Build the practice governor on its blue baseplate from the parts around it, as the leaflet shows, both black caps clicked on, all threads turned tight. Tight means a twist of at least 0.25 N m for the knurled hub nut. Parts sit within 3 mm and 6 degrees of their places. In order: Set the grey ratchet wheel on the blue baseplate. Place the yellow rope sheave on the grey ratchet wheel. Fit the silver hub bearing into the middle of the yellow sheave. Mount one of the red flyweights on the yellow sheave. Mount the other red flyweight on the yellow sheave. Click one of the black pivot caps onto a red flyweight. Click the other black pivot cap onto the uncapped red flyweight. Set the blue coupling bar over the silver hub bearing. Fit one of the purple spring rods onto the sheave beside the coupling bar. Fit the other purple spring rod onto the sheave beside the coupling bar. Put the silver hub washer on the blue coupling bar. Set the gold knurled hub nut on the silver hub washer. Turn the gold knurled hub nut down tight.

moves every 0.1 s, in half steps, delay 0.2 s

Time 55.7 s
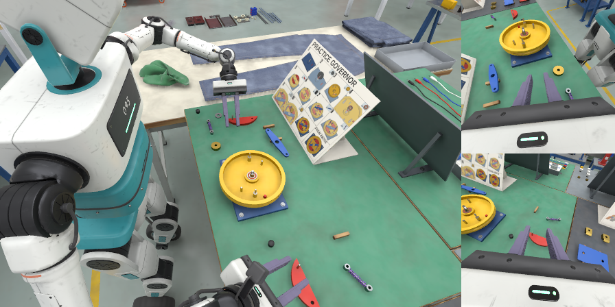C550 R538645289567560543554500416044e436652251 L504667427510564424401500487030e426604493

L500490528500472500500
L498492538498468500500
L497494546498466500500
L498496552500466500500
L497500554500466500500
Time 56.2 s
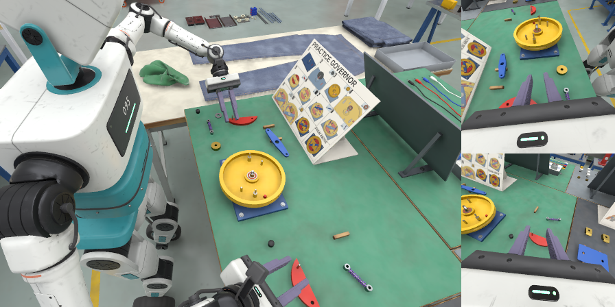C550 R538645289567560543554500416044e436652251 L503665435530563429408500461030e416590495

L498504552500466500500
L499506546500466500500
L500508540500466500500
L499508530500472500500
L497508518500478500500
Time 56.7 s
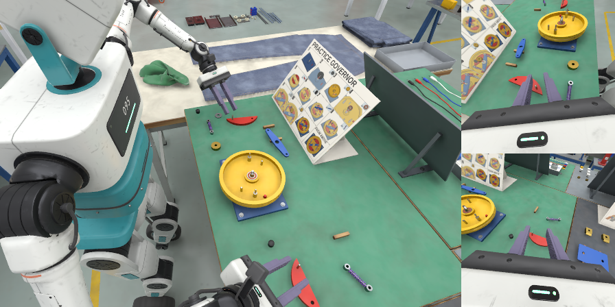C550 R538645289567560543554500416044e435652251 L503666449551563442426500433030e408578493

L499508508500484500500
L500504502500490500500
hold
hold
hold
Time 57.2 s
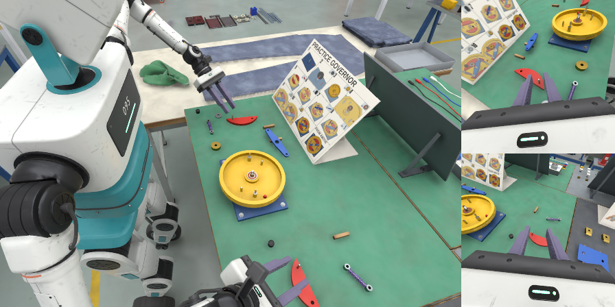C550 R538645289567560543554500416044e436652251 L502667451559563450435500424030e406576493

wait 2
L505506497
L509514493
L509524491500498498500
L509530491
L507530493
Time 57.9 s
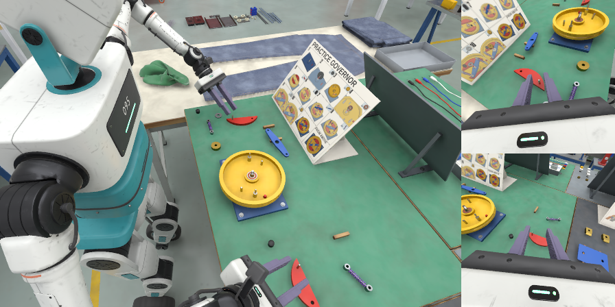C550 R538645289567560543554500416044e436652251 L504670450559563450435500424030e408579493

L505526497500500500470
L502518498
L500510500
L500504500
hold
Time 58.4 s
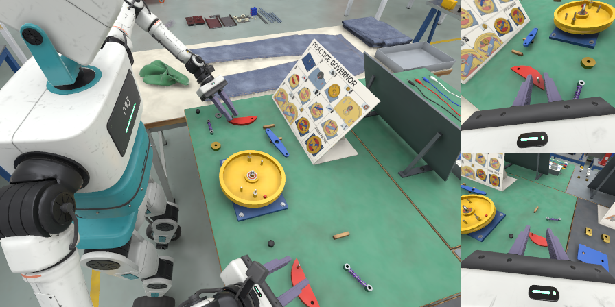C550 R538645289567560543554500416044e436652251 L505676449560563450436500424013e410584494

hold
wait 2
L500490500500502500500
L498476498500508500500
L499462492498516500500
L501452484498524498500
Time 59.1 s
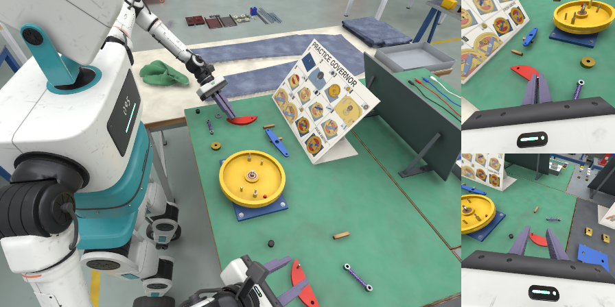C550 R538645289567560543554500416044e436652251 L505674449558563448433500425005e410582494

L501448470500532498500
L499450453500536498500
L502454439498536498500
L501458431498536498500
L501464421498536498500
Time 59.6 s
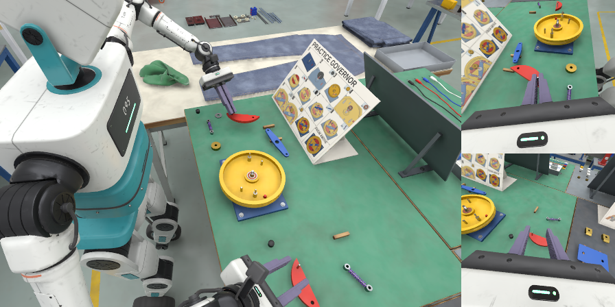C550 R538645289567560543554500416044e436652251 L504662439539563433414499449005e412584494

L502468413498536498500
L501474407498536498500
L501480405498536498500
L501484403496536497500
L501488403496536497500
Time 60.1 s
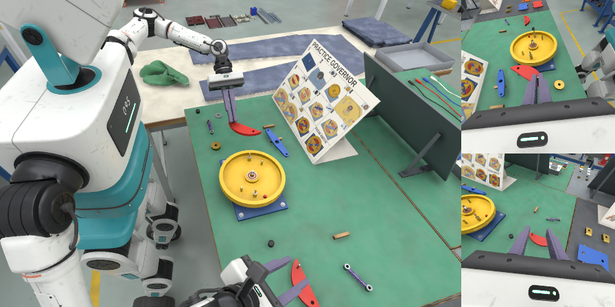C550 R538645289567560543554500416044e436652251 L504654415513564424402499482005e426602493

L499494405496536497500e590558460
L500498409496536497500
L499500417498536498500
L498504425498534498500
L498510435498534498500
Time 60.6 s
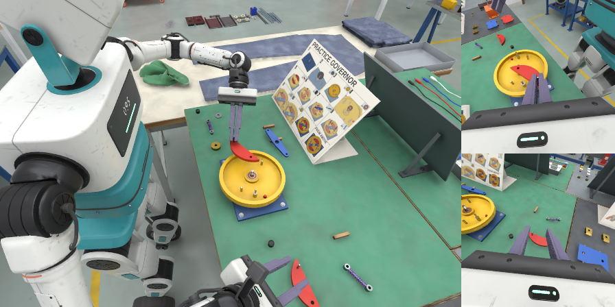C550 R538645289567560543554500416044e436652251 L504653390486563424402500518005e450619481

L499512445498536500500
L500512460498534500500
L500512476498528498500
L498510488498520498500
L499506496498514500500
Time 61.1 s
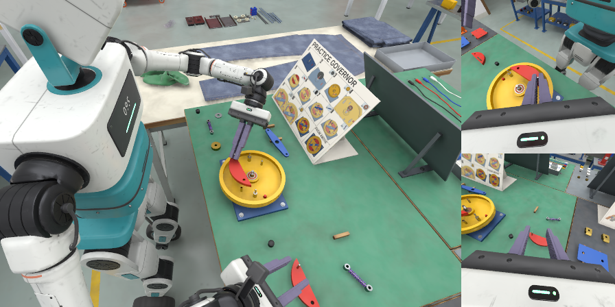C550 R538645288567560543554500416044e436652251 L504657377463563432412500548005e468624465

L500508500
L500508500
hold
hold
hold
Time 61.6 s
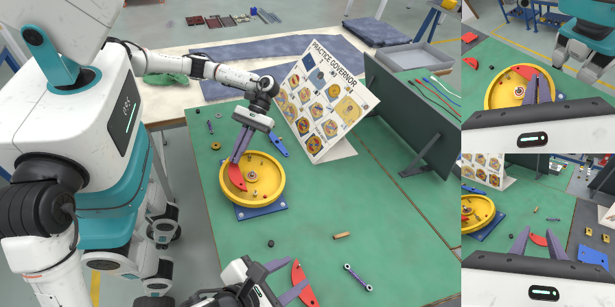C550 R538645289567560543554500416044e436652251 L504659376459563434416500554005e470624462

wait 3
L502500500500502502500
L504500501
L504500501
L502502502
L500506502
L500508500
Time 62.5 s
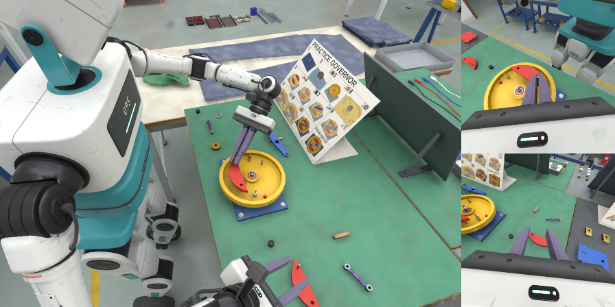C550 R538645289567560543554500416044e436652251 L505660376457563435416499554005e471624462

L500508500
L500508500
L500510500
L500508500
L500508500
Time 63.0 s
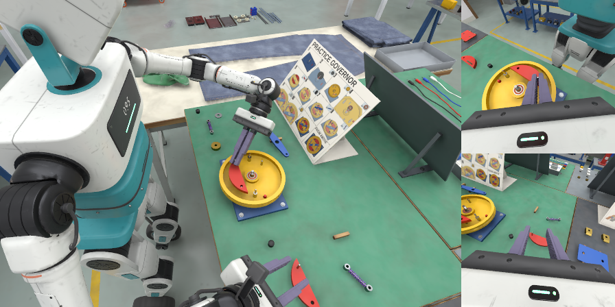C550 R538645289567560543554500416044e436652251 L505662376458563435416499554005e470625461

L500508500
L500508500
L500508500
L500508500
L500506500
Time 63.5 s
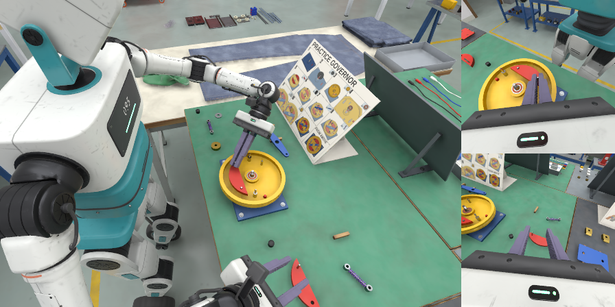C550 R538645289567560543554500416044e436652251 L505665376457563435416499554005e470626461

hold
hold
L498500500500500500511
hold
hold
hold
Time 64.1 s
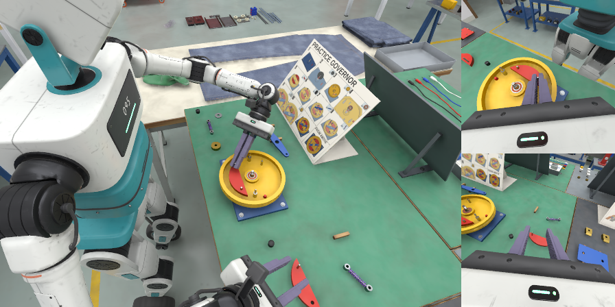C550 R538645289567560543554500416044e436652251 L505666376458563435416500554005e470627461

hold
hold
hold
R502502502500504500486 L500488500
R503506505500510502500 L500472500
R507514509497516504500 L500454502500494500500
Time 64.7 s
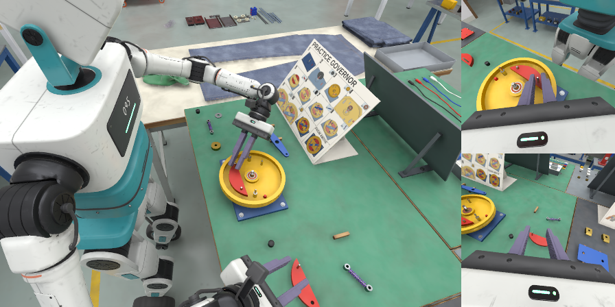C550 R538645289567560542553500415044e436652251 L504665376457562435416500554016e470627461

R510520512497522504500 L499440508500486500500
R512522514497530506500 L494436523500476500500
R514524516497534508500 L487440542500468500500
R513526518497536506500 L482452562500464500500
R514526516499536506500 L480460576500464500500
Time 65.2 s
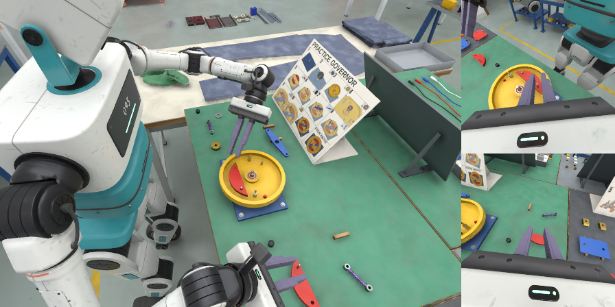C550 R541651292572565524532500405030e438655257 L503650381470563429408500539016e463621472

R512524516499534506500 L476470587500464502500
R514522516499534506500e537486496 L475478593500464502500
R513520518499534506500e559432422 L475488593500466500500
R510524512501534508500e579398401 L476494589502466500500
R507528505503536509500e583404436 L479500580502466500500
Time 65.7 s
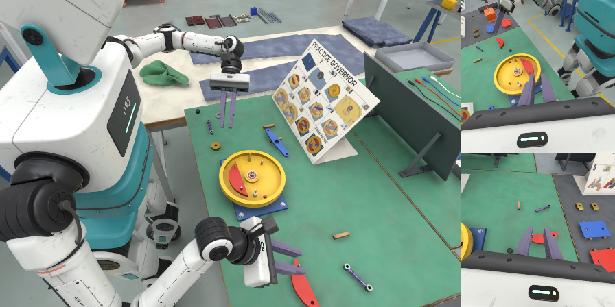C550 R545657297573569499499500400030e449652257 L496643405497564423400500504016e432606492

R505526505503536509500e578428480 L483506568500466500500
R505524507503536509500e569454511 L488510549500470502500
R507522507503536509500e558474530 L493510529500474502500
R507518507503534507500e550486540 L498508514500482500500
R505516507503534507500e544494541 L499506506502490500500
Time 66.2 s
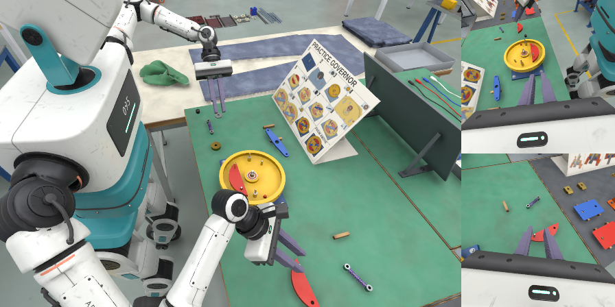C550 R547663299563573476464500407030e469635253 L492644421520564426403499474016e411581494

R503514507505534507500e540494541
R501512504505534507500e536488538
R500510502503530505500e532484529 L500500500500500500500
R500508500501524504500e525484520
R500504500502516502500e518486513
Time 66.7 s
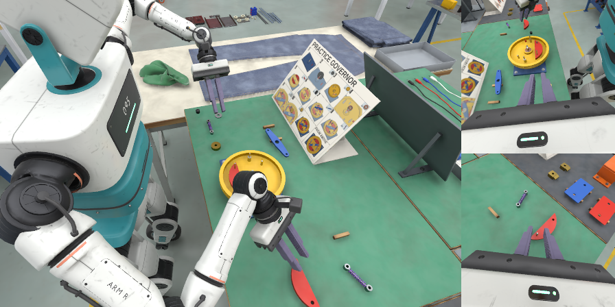C550 R548667300549578460437500422030e479632263 L492645422523565427405500470016e409578494

R500502500502510502500
hold
hold
hold
hold
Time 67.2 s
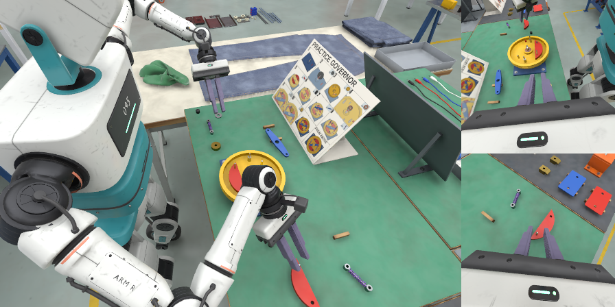C550 R548668300544579457430500428030e482630265 L492645422523565427405500470016e409578494

hold
R502506498e501492494
R507514497e502488490
R509524495502500498500e502488490
R509532495e502488488
R507530495e501490492
R505524497500500500470e501494496
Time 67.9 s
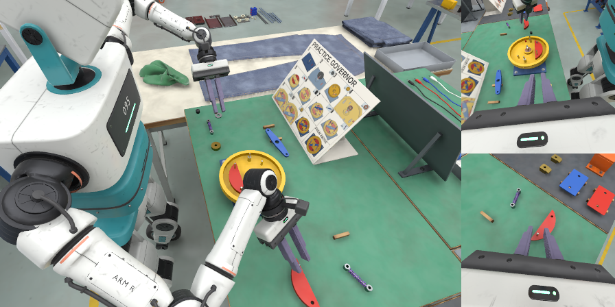C550 R549672299545579457430501428030e482628263 L492645422523565427405500470016e409578494

R500516500e503494496
R500510500e503492496
R500504500e502494498
hold
hold
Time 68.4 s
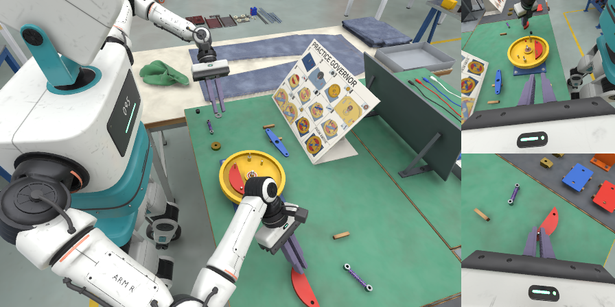C550 R550677299545579457430501428006e483626262 L492645422523565427405500470016e409578494

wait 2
R500494500
R500486500500498500500e505484493
R502480500500492500500e506472485
R500480500498486500500e501474480
R500478502498482500500e500472478
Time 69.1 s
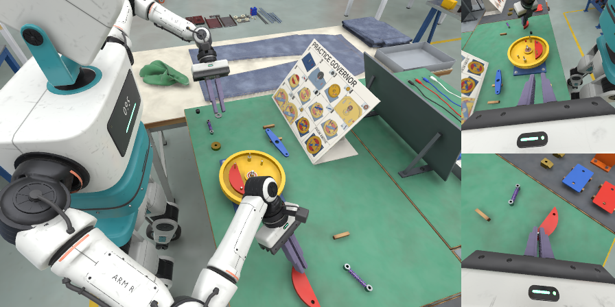C550 R550675299546579459432501426005e484623260 L492645422523565427405500470016e409578494

R501476506498478500500e499464471
R499474508498472500500e493468468
R498472512498468500500e485478465
R497470516500466500500e483480467
R499470518500464500500e483480469
